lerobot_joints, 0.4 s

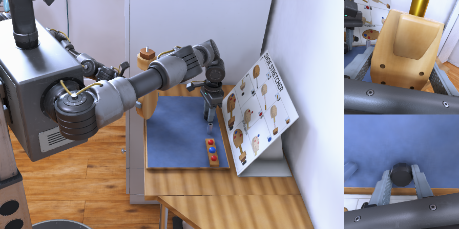R joints 94 -5 -131 40 -64 33 -20, 671 -114 34, 0 0 -100, 31 95 0, 34. L joints 48 41 -84 117 5 2 -128, 453 -5 123, 26 -96 0, -96 -26 1, 87. Torso joints 706. Base. Camera -272 -1082 1057, 49 62 -61, 81 -58 6
{"right_j1.pos": 94.0, "right_j2.pos": -5.2, "right_j3.pos": -130.6, "right_j4.pos": 40.5, "right_j5.pos": -63.8, "right_j6.pos": 33.0, "right_j7.pos": -19.8, "right_grip.pos": 31, "left_j1.pos": 47.5, "left_j2.pos": 41.2, "left_j3.pos": -84.4, "left_j4.pos": 117.1, "left_j5.pos": 5.3, "left_j6.pos": 2.2, "left_j7.pos": -127.7, "left_grip.pos": 80, "t1.pos": 706.3, "forward.pos": 0.0, "left.pos": 0.0, "turn_left.pos": 0.0}

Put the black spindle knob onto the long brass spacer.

{"right_j1.pos": 99.0, "right_j2.pos": -2.8, "right_j3.pos": -128.1, "right_j4.pos": 48.5, "right_j5.pos": -65.2, "right_j6.pos": 31.6, "right_j7.pos": -22.6, "right_grip.pos": 1, "left_j1.pos": 47.5, "left_j2.pos": 41.2, "left_j3.pos": -84.4, "left_j4.pos": 117.3, "left_j5.pos": 5.5, "left_j6.pos": 2.1, "left_j7.pos": -127.8, "left_grip.pos": 71, "t1.pos": 706.6, "forward.pos": 0.0, "left.pos": 0.0, "turn_left.pos": 0.0}
